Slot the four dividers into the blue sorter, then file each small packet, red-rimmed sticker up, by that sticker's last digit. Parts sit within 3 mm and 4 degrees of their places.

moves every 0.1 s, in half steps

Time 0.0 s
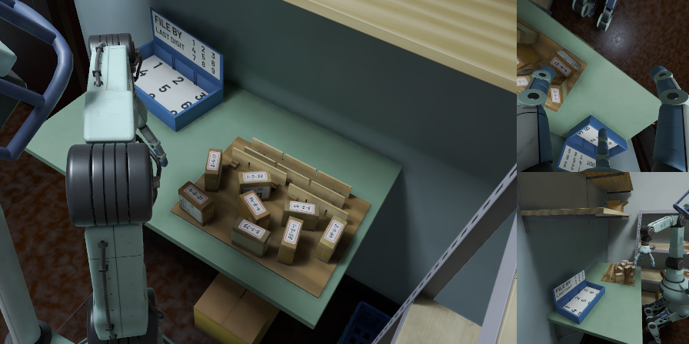C550 R447696424501600500410501544142t500418647i571541647m429541647e465619340

hold
hold
R500502500e499494501
Re500484503
Re499476504
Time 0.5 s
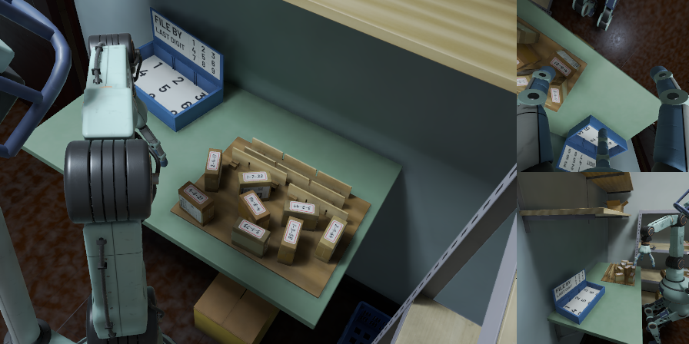C550 R447696424501600500410501544142t500418647i571541647m429541647e465617340

Re497472506
Re497468508
R500502500e496464510
Re497460511
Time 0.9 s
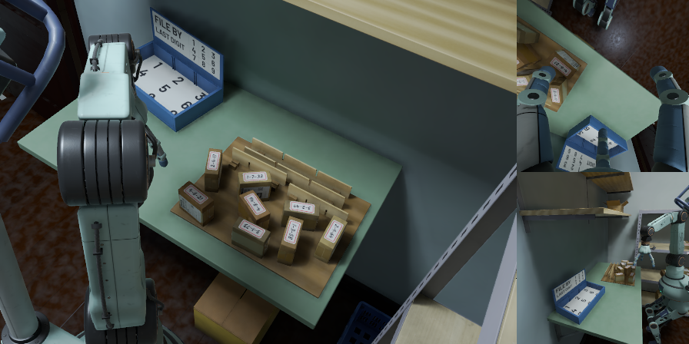C550 R447697424501600500410501544142t500418647i571541647m429541647e464610342

Re496456513
Re496454515
Re496456515
Re496460515
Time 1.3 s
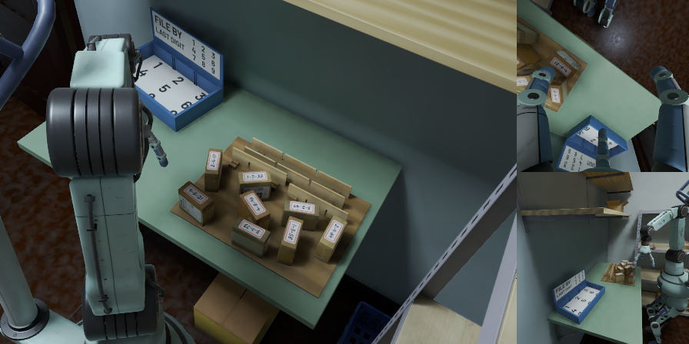C550 R447697424501600500410501544142t500418647i571541647m429541647e463601345

R499500499e496464515
R499498499e496468513
R500498500e497476511
Re498484507
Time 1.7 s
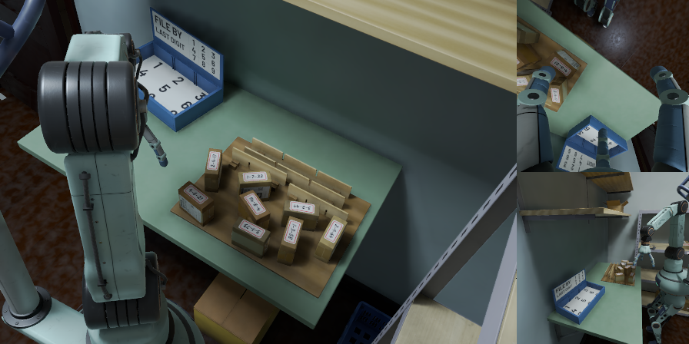C550 R447696424501600500410501544142t500418647i571541647m429541647e462594348

R500498500
hold
hold
R500498500
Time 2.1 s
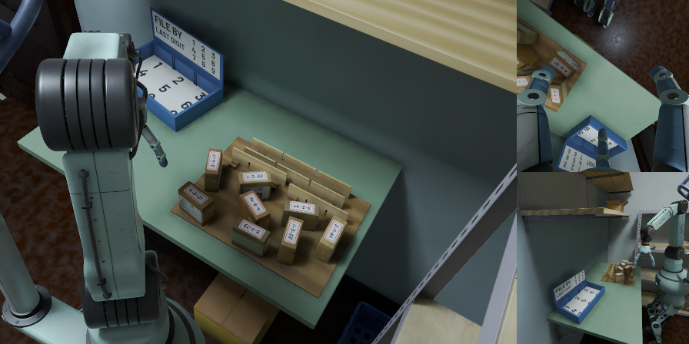C550 R447696424501600500410501544142t500418647i571541647m429541647e462593348

hold
hold
B500501500
B501503499
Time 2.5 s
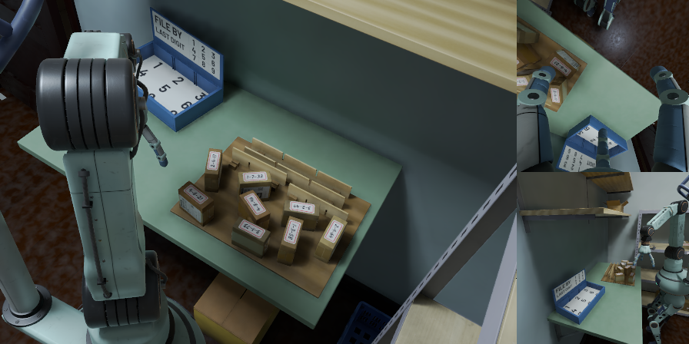C550 R447696424500600500410501544142t500418647i571541647m429541647e462593348

B503507499
B504511498
B505515497
B506518497
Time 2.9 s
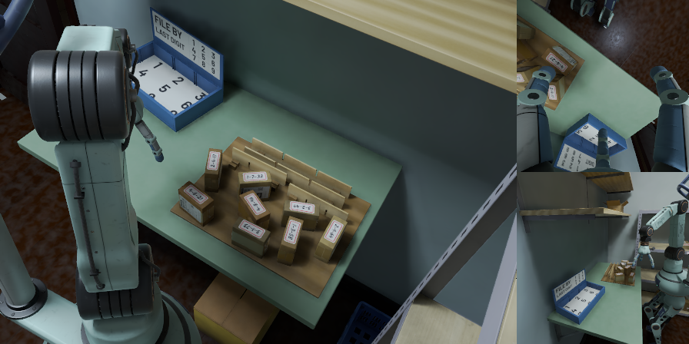C550 R444696428500600500411500545142t500418647i571541647m429541647e459593351

B507521497
B508524496
B509527495
B510530494
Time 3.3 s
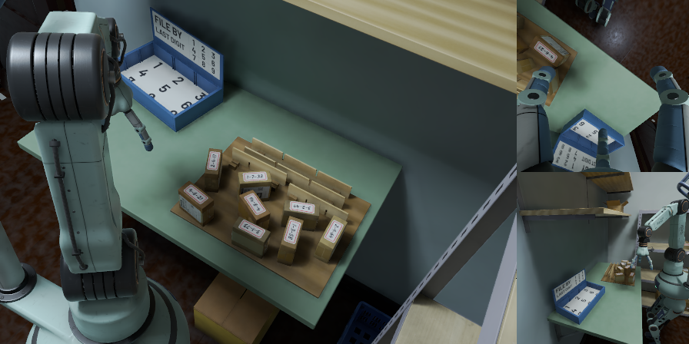C550 R437696437500600500411500546142t500418647i571541647m429541647e451593359

B511532494
B512533494
B512535494
B513537493
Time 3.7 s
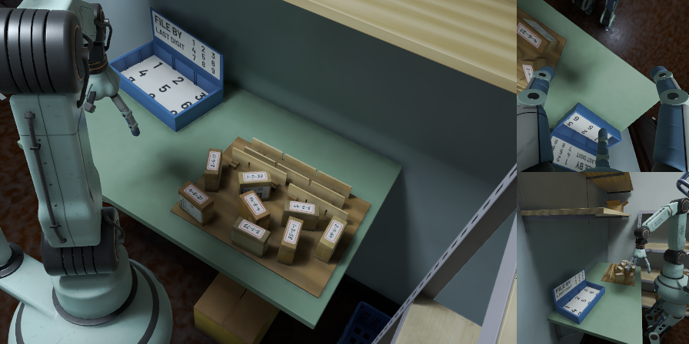C550 R427696448500600500412500548142t500418647i571541647m429541647e441593370

B513538493
B513539493
B513539493
B513538493
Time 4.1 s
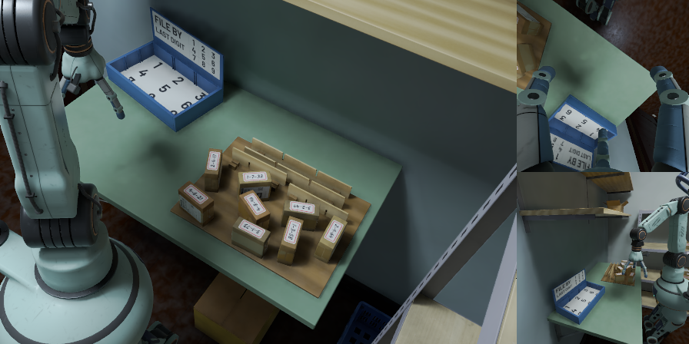C550 R417696462500600500413501550142t500418647i571541647m429541647e429593383

B513537494
B513537494
B512536493
B511534493
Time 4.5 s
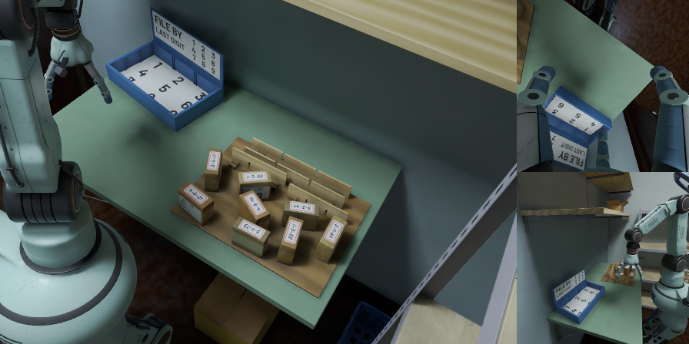C550 R407696475500600500414501551142t500418647i571541647m429541647e417593396

B511532494
B511530495
B510528495
B508525496
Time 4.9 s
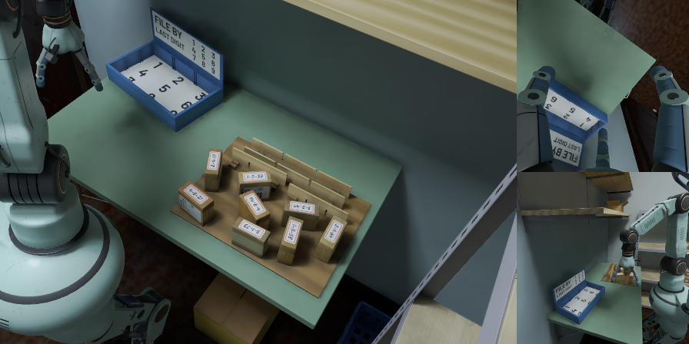C550 R400696485500600500415501553142t500418647i571541647m429541647e408593407

B507521496
B506518497
B505515497
B504511498
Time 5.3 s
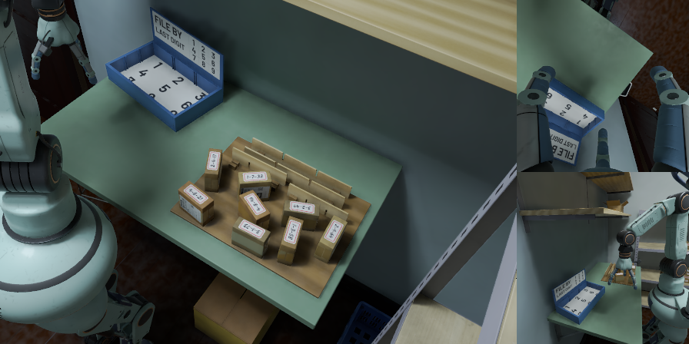C550 R396696491501600500416501554142t500418647i571541647m429541647e403593413

B503508499
hold
hold
hold
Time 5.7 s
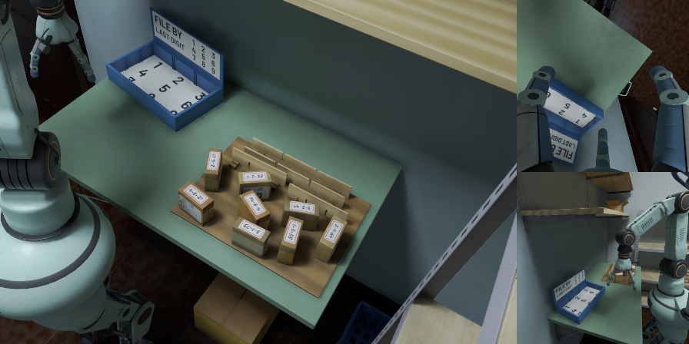C550 R395696492501600500416501554142t500418647i571541647m429541647e402593415

hold
hold
hold
R511504497t500512500i490494500m510494500
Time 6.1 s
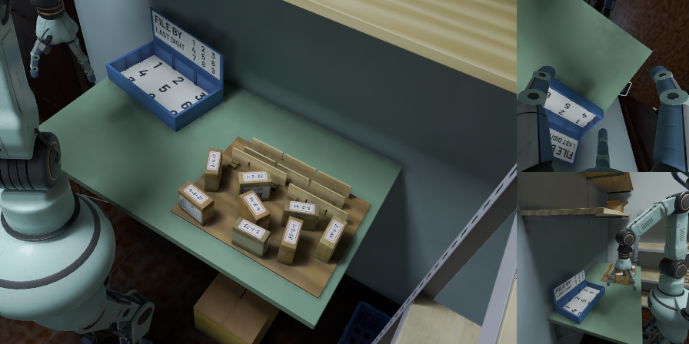C550 R395696492500600500416501554142t500419647i570541647m430541647e402593415

R530506493500502500500
R555512491500510500500t500511499i491495499m509495499
R577518487500516500500t500507499i491495499m509495499
R591522484500524500500t500506500i490495500m510495500
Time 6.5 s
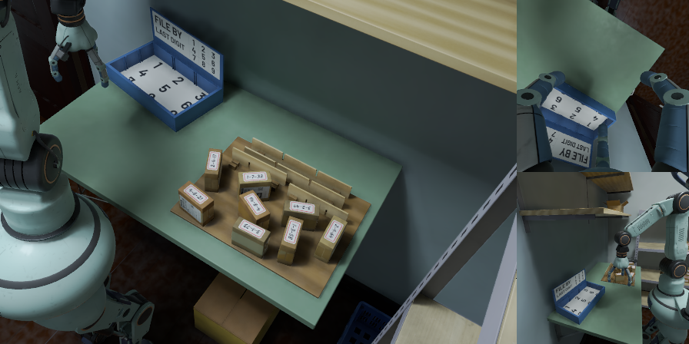C550 R409700490500600500421500561116t500433646i557533646m443533646e402593414

R599524482499530499500t500505500i490494500m510494500
R606526480499532499500t500506500i489494500m511494500
R604524483500532497500t500507500i490494500m510494500
R606524483500534497500t500508500i490494500m510494500
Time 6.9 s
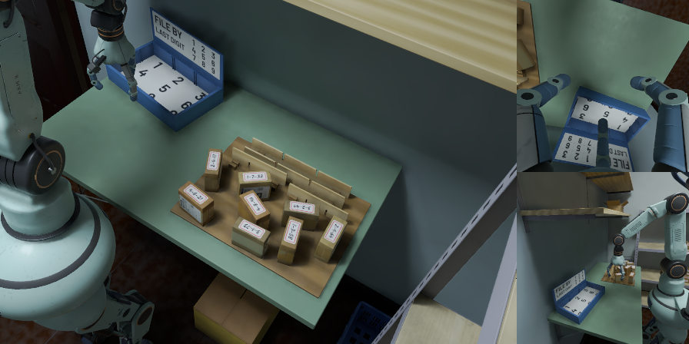C550 R432705486499600499438500578092t500441647i545526647m455526647e405594417

R604524483500532497500t500508500i490494500m510494500
R605524482500532497500t500508500i490494500m510494500
R606524483499532499500t500509500i490494500m510494500
R606524483499532499500t500510500i490494500m510494500
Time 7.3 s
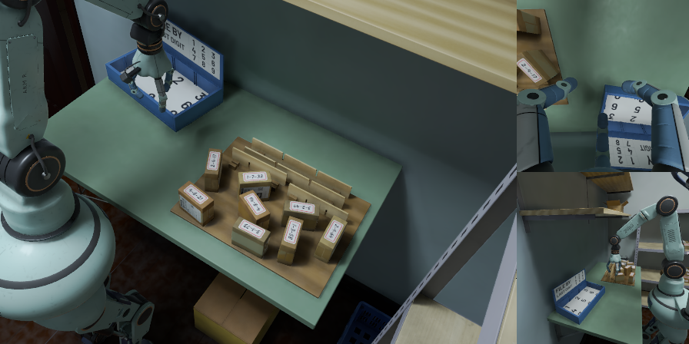C550 R451710482499600499455500589071t500450647i535520647m465520647e412596424

R608526482499534499500t500512500i489494500m511494500
R606526480500534497500t500512500i489494500m511494500
R605524482499532496500t500512500i489494500m511494500
R606524483497532497500t500512500i494496500m506496500
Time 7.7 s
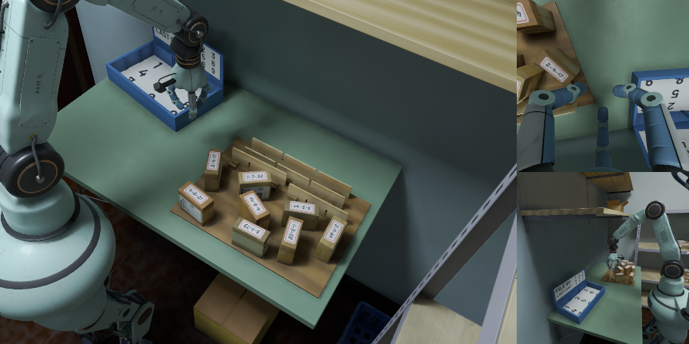C550 R474715478499600499478501598042t500464647i522513647m478513647e423600430

R606524483499534499500t500512500i495497500m505497500
R606524483500534497500t500512500i497498500m503498500
R606524483500532497500t500502499i495497498m505497498
R604524483499532499500t500509496i485491493m515491493
